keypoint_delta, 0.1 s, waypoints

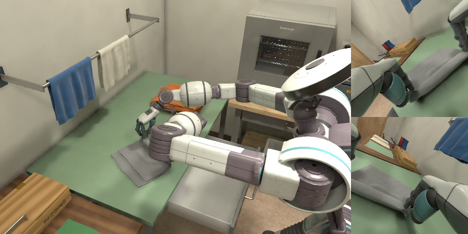R -164 1058 1337, -17 98 -10, -83 -20 -52, 0, tips 20 40 153, 31 59 154, 7 60 154. L -28 1062 1141, -16 98 -10, 85 19 49, 0, tips 21 -40 153, 29 -61 154, 6 -58 153. Base. Camera 1938, 1 57 82, 100 -1 0

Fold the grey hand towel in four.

R523530520504500500504500500t504533488i496482492m499491495 L522529519506502502506502502t504469488i500520491m501507496 B500500500
